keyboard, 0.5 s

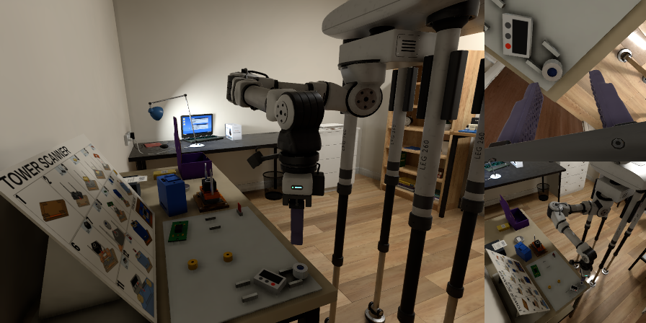R 98 246 428, 1 100 0, 25 0 97, 49. Base. Camera 1160, -1 24 97, 100 3 0

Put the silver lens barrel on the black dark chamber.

> d11 f16 s19 q3
